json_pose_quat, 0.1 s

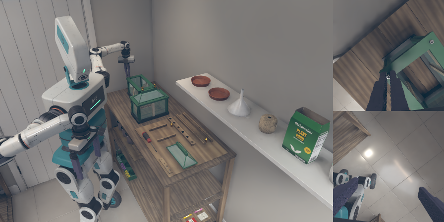R 320 -349 342, 0 0 -100, 0 -100 0, 128. L -46 769 186, 2 -2 -100, 95 30 1, 8. Base. Camera 888 -999 1159, -26 79 -56, 95 32 0
{"right": {"position": [0.320, -0.349, 0.342], "rotation": [0.000, 1.000, 0.000, 0.000], "gripper": 0.128}, "left": {"position": [-0.046, 0.769, 0.186], "rotation": [0.011, 0.591, 0.806, -0.001], "gripper": 0.008}, "base": [0.000, 0.000, 0.000]}

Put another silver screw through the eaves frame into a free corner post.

{"left": {"position": [-0.047, 0.770, 0.180], "rotation": [0.013, 0.592, 0.806, -0.002], "gripper": 0.000}}
